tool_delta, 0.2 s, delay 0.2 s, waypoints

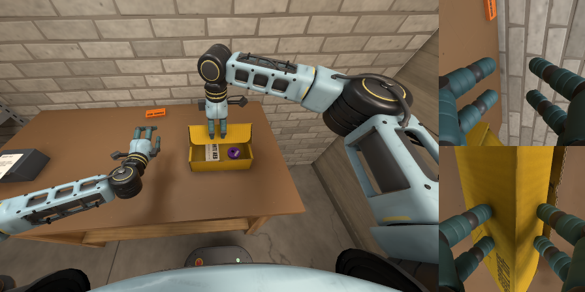R -8 366 370, 0 100 4, 7 4 -100, 40, tips 19 -26 130, 19 30 131, -19 30 131, -19 -26 130. L -257 405 383, -6 21 98, -1 -98 21, 30, tips 19 23 131, 19 -23 131, -19 -23 131, -19 23 131. Base. Head -3 51. Camera 1409, 0 78 63, 100 0 0

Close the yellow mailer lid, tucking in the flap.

R500513514516500500486t500501500i500495499m500496499r500503500 L500500500500500500499i500500500r500500500 B500500500
